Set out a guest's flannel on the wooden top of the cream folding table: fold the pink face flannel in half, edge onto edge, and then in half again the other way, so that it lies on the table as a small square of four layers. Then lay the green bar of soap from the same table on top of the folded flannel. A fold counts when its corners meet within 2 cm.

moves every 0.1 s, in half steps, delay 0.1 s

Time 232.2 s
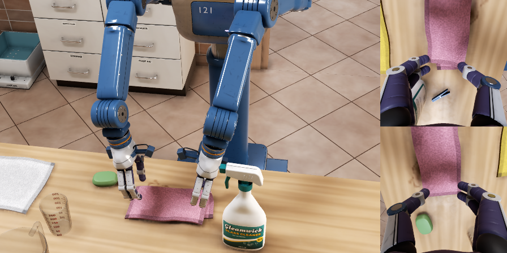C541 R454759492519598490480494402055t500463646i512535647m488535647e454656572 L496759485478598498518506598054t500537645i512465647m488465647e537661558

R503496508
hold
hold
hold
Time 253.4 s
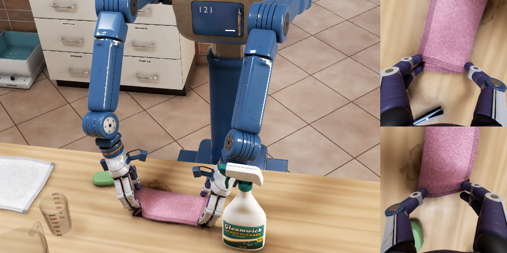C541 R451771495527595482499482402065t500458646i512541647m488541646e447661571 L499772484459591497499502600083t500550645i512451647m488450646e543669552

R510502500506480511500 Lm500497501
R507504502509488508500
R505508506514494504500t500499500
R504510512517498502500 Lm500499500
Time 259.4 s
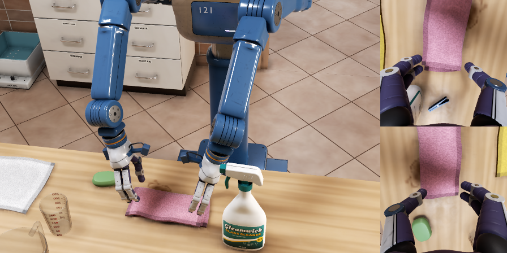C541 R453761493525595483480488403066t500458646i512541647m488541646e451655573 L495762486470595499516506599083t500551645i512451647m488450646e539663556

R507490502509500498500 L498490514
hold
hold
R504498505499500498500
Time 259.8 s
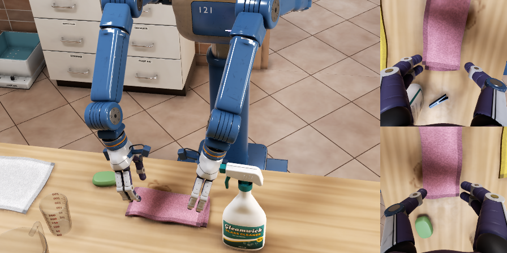C541 R454760493525596489480494402066t500458646i512541647m488541646e451658572 L495760486472596499517506598083t500551645i512451647m488450646e537661557

hold
R502498506
L502496512
hold
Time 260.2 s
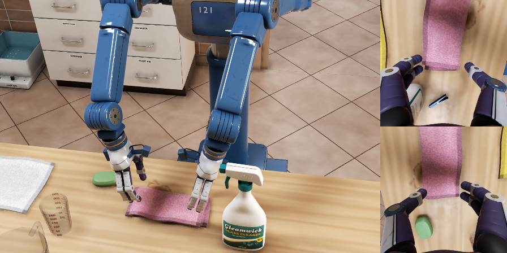C541 R454760493526596489480494402066t500458646i512541647m488541646e451658572 L495760486472596499517506598083t500551645i512451647m488450646e537661557

hold
hold
R500506510494500502500 L499506506494502499500
R497516515488500507500 L500514500488502497500
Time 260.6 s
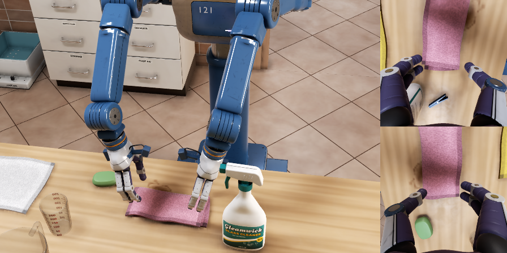C541 R454760493526596488480494402066t500458646i512541647m488541646e451658572 L495760486472596499517506598083t500551645i512451647m488450646e537661557

R496522518483500511500 L501520494483502495500
R496522518482500512500 L501520494483502495500
R497522515485498510500 L500520497488502497500
R497522512488498507500 L500520500490502497500
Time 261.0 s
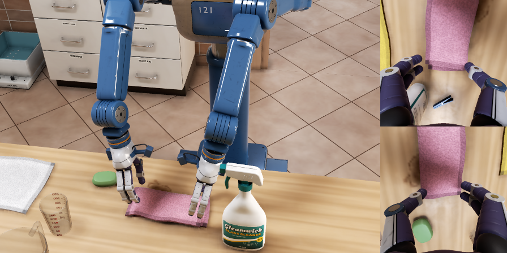C541 R453765495519596478481481404066t500458646i512541647m488541646e453654573 L495765484475596489518516597083t500551645i512451647m488450646e536662558

R499524508 L500522503
R502524506 L501520507
R504516505 L501514507498500501500
R505508506 L502506509
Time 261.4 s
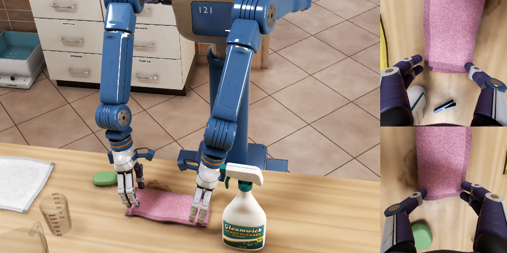C541 R452770496517595474482477404066t500458646i512541647m488541646e453655573 L496770482476596486519519596083t500551645i512451647m488450646e535665557

R507502505 L503500510
R510500503 L507500509
R514500499 L513500507
R519500498t500498500 L518500506
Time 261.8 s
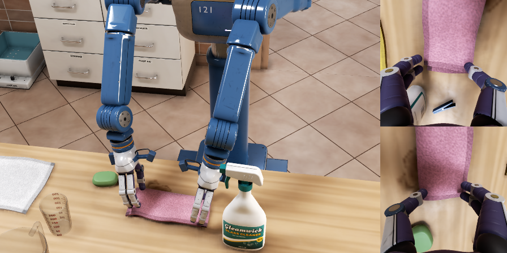C541 R453770496517595474482477404065t500459646i512541647m488541646e453656572 L497770483476596485518519596082t500550645i512451647m488450646e535665557

R522500498 L522500508
R522500498 L520500509
R520500497 L520500509
R519500498 L519500508
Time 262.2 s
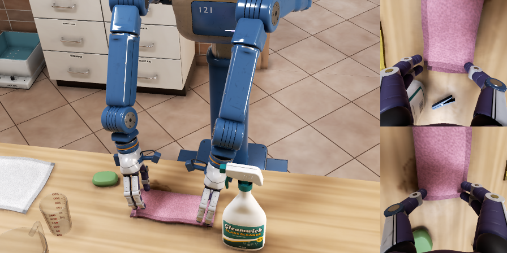C541 R456770494516595475482478404066t500458645i512541647m488541646e456657572 L501770483476596485518519596082t500550645i512451647m488450646e537663556

R513500500 Lt500502500
L505500506
hold
hold
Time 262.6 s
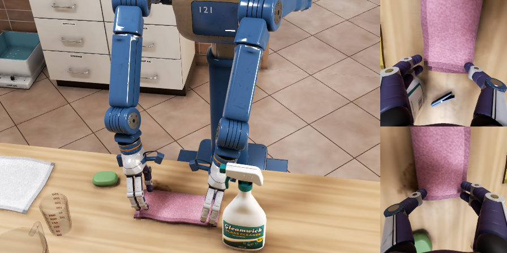C541 R458770494516595475482478404066t500458645i512541647m488541646e457657571 L503770483476596485518519596082t500550645i512451647m488450646e539662556

R492500506 L487500510
R481500508 L477500513
R472500510 L470500514
R472500510499502498500 L470498514
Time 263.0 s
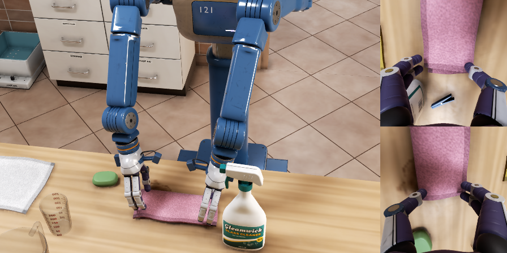C541 R456770494517595475482478404066t500458645i512541647m488541646e456657571 L500770483476596486518519596083t500551645i512451647m488450646e537663556

R478500507498506494500 L476498511500504503500
R485500507497510490500 L486500511501510504500t500501501
R489502509495516484500 L492500509501514507500
R487502510494522479500 L493500508502516509500
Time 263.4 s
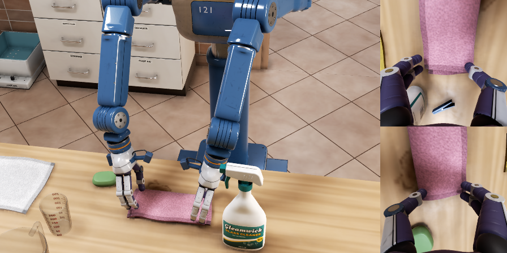C541 R452770495520594473476478406066t500458645i512541647m488541646e451657572 L497770484475596487522519596083t500551646i512451647m488450646e536664557

R487502510494524477500 L492500509502516509500
R486504508496524472500 L492500509502516509500t500501500
R491506505504516473500 L495500509502512512500
R494508502514508476500 L498500507503508513500
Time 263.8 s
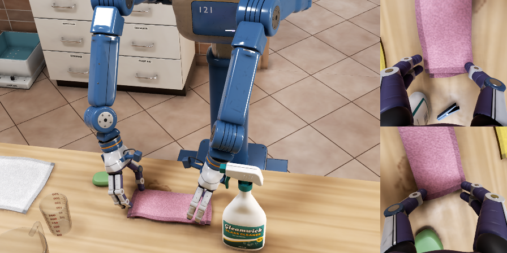C541 R449771496531589467457482411066t500458645i512541647m488541646e445657573 L495770484468594492531519593083t500551646i512451647m488450646e538666555

R498510501516502482500t500499500 L499502506504506512500
R498508501513500487500 L501502507505504509500
R501502504508500494500
R499500506
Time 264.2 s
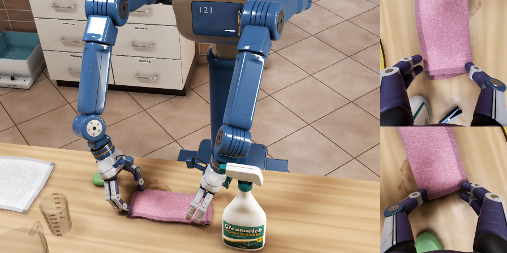C541 R449773495540588475455496411066t500458645i512541647m488541646e440664572 L495770484462593496533518593084t500551646i512451647m488450646e540667554

Lt500500499
hold
R502500503497498500500
R504500502497490500500
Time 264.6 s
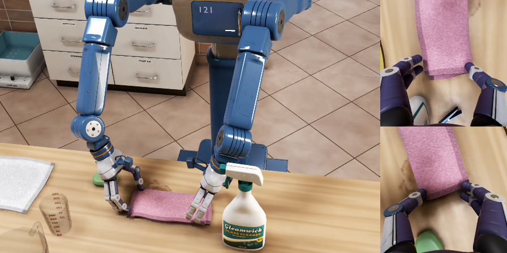C541 R449773495541588476454497411066t500458645i512541647m488541646e440664572 L495771484462592496533518593083t500551645i512451647m488450646e540668553

R507500502498484501500
R508500501500480500500
R508498501500480500500 Lt500500501
R507498502500484500500t500499501
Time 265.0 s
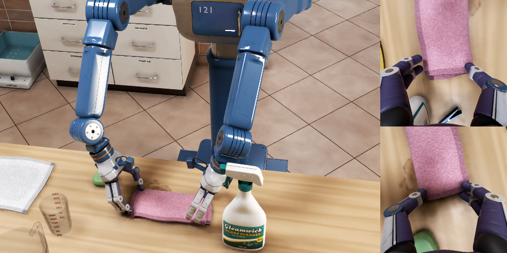C541 R450773495543588481465497407066t500458645i512541647m488541646e440667571 L495771484462592496533518593083t500551645i512451647m488450646e540668553

R507500505498486501500
R508502507499486498500
R508502507499486498500
R507504509500488500500
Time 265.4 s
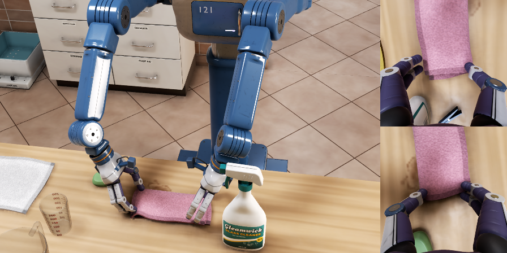C541 R451773495545588485474497403066t500459646i512541647m488541646e441669570 L495770484462592496533518593083t500550646i512451647m488450646e540667553

R507504509500490500500t500498500
R506504511502494499500
hold
hold
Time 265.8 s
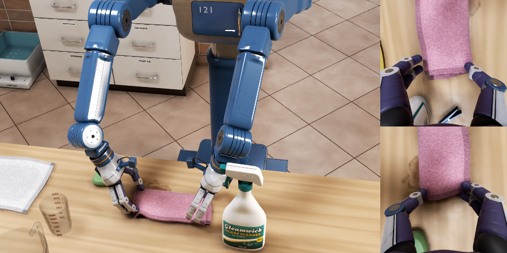C541 R451773495546588488480497402066t500458646i512541647m488541646e441671569 L495770484462592496533518593083t500551646i512451647m488450646e540668553

hold
R506504511503498508500 L498494507
R507506509506498513500 L498490507
R509506511506498518500
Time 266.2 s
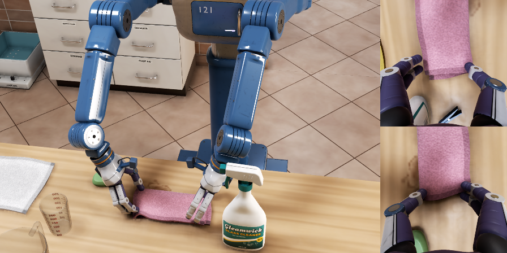C541 R451773494543590489481497402066t500457646i512541647m488541646e442672569 L495770484462592496533518593083t500551646i512451647m488450646e541667553

R508506514508500519500 L499494508
R507506515508500519500
R507506515508500519500
R505508516508500517500t500500499
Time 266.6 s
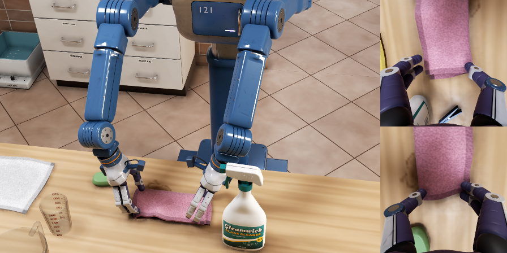C541 R452773494531595493481499402067t500457646i512541647m488541646e447670568 L495770484462592495533518593083t500551646i512451647m488450646e540667554

R506508518507498515500
R505508519507498515500
R505510519507498515500
R506510521507500509500
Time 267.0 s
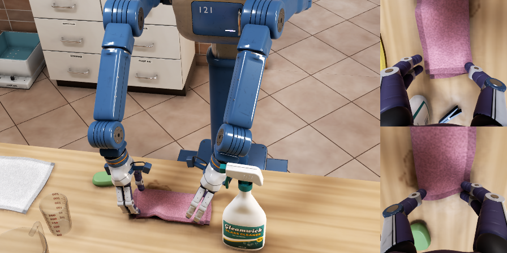C541 R452773494520598497482500402067t500457645i512541646m488541646e451670568 L495770484462592495533518593083t500551646i512451647m488450646e540667554

R506510523507500505500t500501501
hold
hold
hold
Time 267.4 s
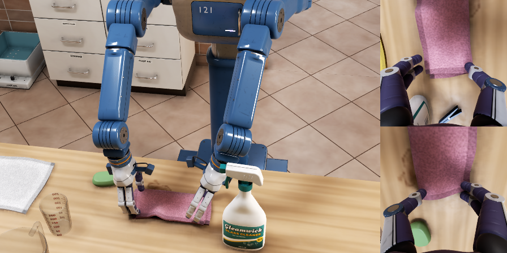C541 R452773493516599498482501402067t500457645i512540646m488541646e453670567 L495770484462592495533518593083t500551646i512451647m488450646e540667554

Rt500501500
hold
Rt500501500 L498496507
hold
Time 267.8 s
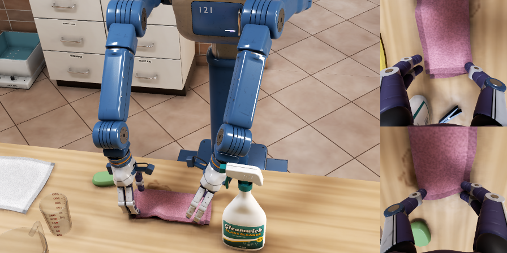C541 R452773494516599498482501402066t500457646i512541646m488541646e453670567 L495769484462592495533518593083t500551646i512451647m488450646e540667554

hold
Rt500502500i500501501
hold
Lt500495500i500505500m500506500
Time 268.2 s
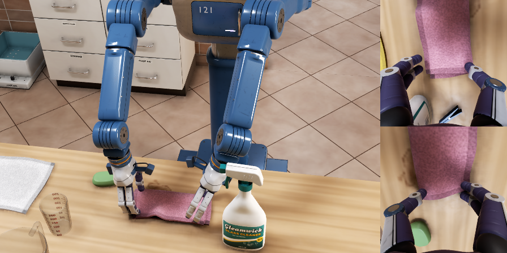C541 R452773494516599498482501402066t500458646i512541647m488541646e453670567 L495769484462592495533518593083t500551646i512451647m488450646e540667554

L499494508501500502500
Rt500501500 L500492510503498500500i500505500
Ri500502500 L502494512i500504500m500504500
L502496512t500498500i500503500
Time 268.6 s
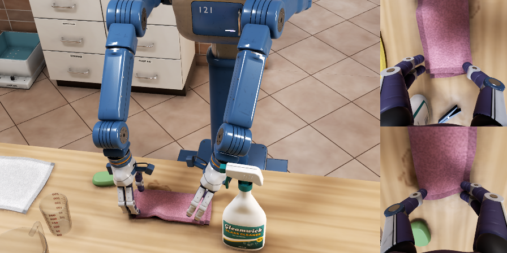C541 R452773493516599498482501402065t500458646i512540647m488541646e453670568 L495769484462593496532517593074t500546646i512455647m488456646e540666554

R504512525 L502498512503500500500
L502500512504500499500t500500499i500502500m500502500
L502502512506500498500t500499500i500503500m500503500
Rt500500501 L502504512506498498500t500499500i500502500m500502500
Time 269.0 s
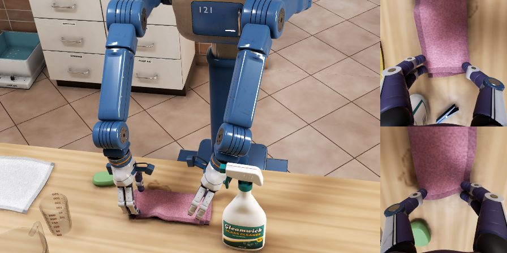C541 R452773493516599498482501402065t500458646i512541647m488541646e453670567 L496769485463593498531515594070t500545645i512458647m488458646e541666554

Rt500500501 L501508514509498498500t500498500i500499500m500499500
Rt500499500 L502514516512498498500i500499500m500499500
Rt500500499i500502499 L504516518512498498500
L505516519510500497500
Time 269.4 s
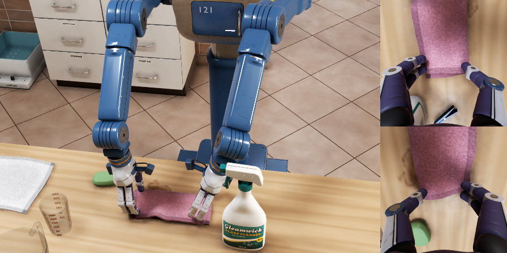C541 R452773493516599498482501402066t500458646i512541647m488541646e453670567 L496771485465594502530509595068t500544645i512458647m488459646e541670553

L506514521
Ri500502500 L506512523
hold
Rt500499500 L506510523
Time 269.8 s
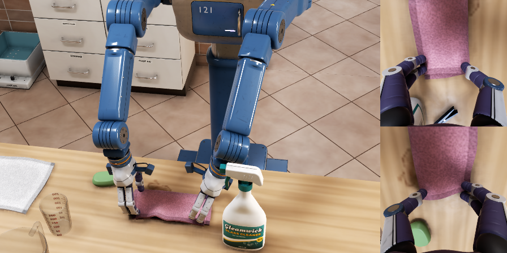C541 R452773493516599498482501402066t500458645i512541646m488541646e453670567 L496772485466594504530507595067t500543645i512458647m488458646e541673552

Ri500501501
Rt500499501
R504512525506500501500 L506510523504500499500t500501501
R506514526508500504500
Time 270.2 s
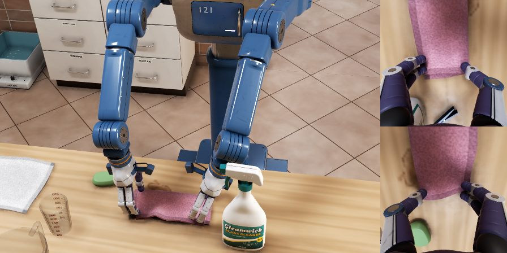C541 R452773493516599498482501402066t500458645i512541646m488541646e453670567 L496772485466594504530507595067t500542645i512458647m488458646e541673552

R505516529508500507500 Lm500499501
Rt500499500 L506510523506500501500
L506510523506498501500t500502500
R504516528507500499500t500498500 L506510521504494499500
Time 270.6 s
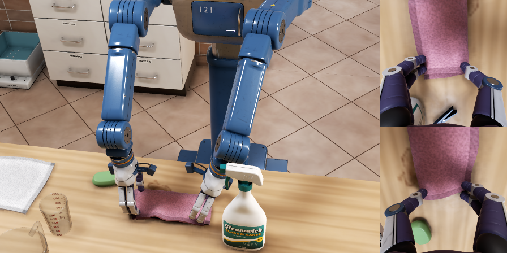C541 R452773494513599499482501402066t500459646i512542647m488541646e454670567 L496772485465594505530506595067t500542646i512458647m488458647e541673552

L508508519502492499500
Ri500500501 L508508519502490499500t500502500
Rt500498500 L506508518503490500500t500502500m500501500
L505506516503492500500
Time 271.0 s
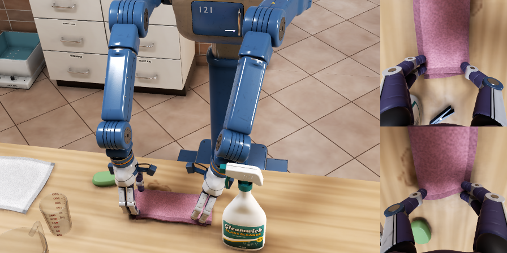C541 R452773493512599499482501402066t500458646i512541647m488541646e454671567 L497772485466594502524506597067t500542646i512458647m488458647e541672552

L506504513503492500500
L506504513503490500500t500502500
Ri500501500 L504504512501490502500t500502500m500500499
L503504513500492500500
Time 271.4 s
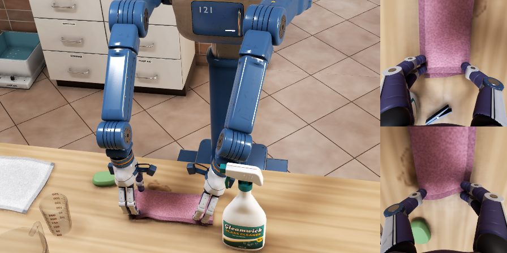C541 R452773493512599499482501402066t500457645i512541647m488541646e454671567 L497772485465594501517506598068t500544646i512458647m488458647e541670552

L503502513500494500500
Lm500499500
Ri500501500 L502502512501498502500t500501500
hold
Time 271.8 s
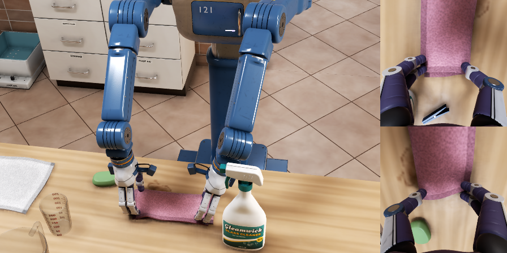C541 R452773493512599499482501402067t500457645i512541647m488541646e454671567 L498772485465594499513506599068t500544645i512458647m488458646e541669553

Rt500499500
Rt500499500i500501500
Rt500499500
Rt500499500 L499500511
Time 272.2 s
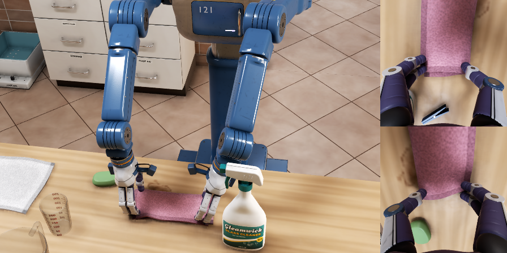C541 R452773493512599499482501402067t500457645i512541647m488541646e454671567 L498772485465594499513506599068t500543645i512458647m488458646e541669553

Rt500499500i500501500 L497490510t500501500
Rt500500501 L495480509500500503500
Rt500500501 L486474511501498507500
Rt500500501 L477476516503496513500t500499500
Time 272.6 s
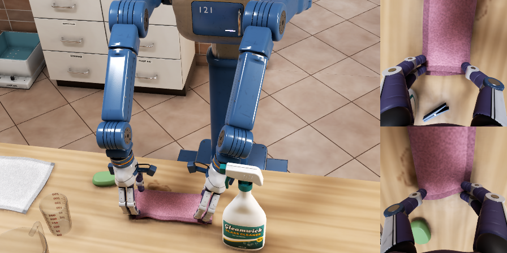C541 R452773493512599499482501402066t500458646i512541646m488541646e454671567 L497769485464593499512506599069t500544645i512458647m488458646e541668553

Rt500500499 L468478518502496519500
L464478519503496523500
L457478519504498525500
Rt500499500 L455482518504500525500
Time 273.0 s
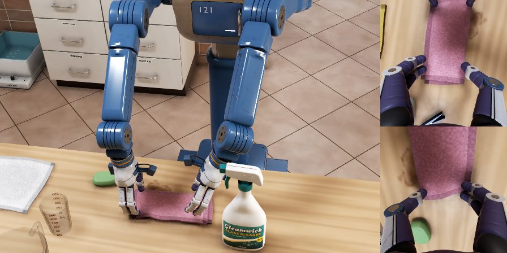C541 R452773493512599499482501402066t500458645i512542646m488541646e454671567 L491765487453588499508505600068t500543645i512458647m488458646e541665554

L454488519503502526500
Ri500500501 L455492518503504526500
L455494518503504526500
L455496518503506526500
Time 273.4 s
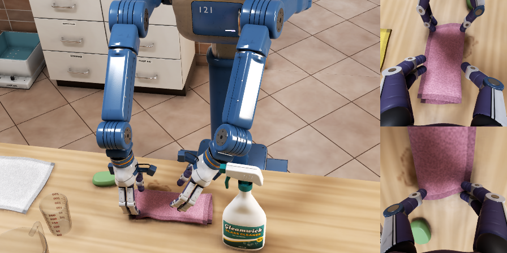C541 R452773493512599499482501402066t500458645i512541646m488541646e454671567 L481763489439579502509505600068t500543645i512458647m488458646e540667554

L457498519503506523500
L458498518502504522500
L459500520502502522500
L462502520501504520500
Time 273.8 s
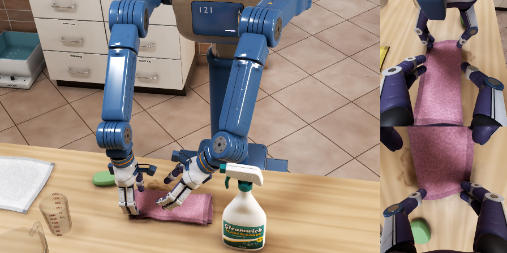C541 R452773493512599499482501402067t500457645i512540647m488541646e454671567 L472763491428569505511504599068t500543645i512458647m488458646e539672553

Rt500501501 L465504520501504517500
Ri500501500 L471502518501502514500
L484500518
L497500515501500504500
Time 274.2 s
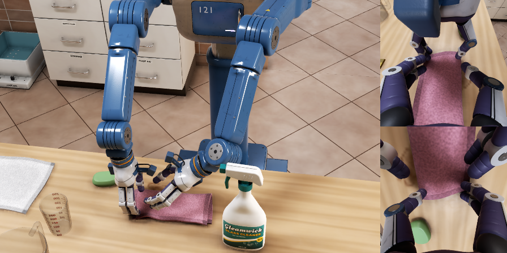C541 R452773493512599499482501402066t500458646i512541647m488541646e454671567 L465764492421561507512505599068t500543645i512458647m488458646e537678553

hold
Ri500501500
hold
L500510516501502502500
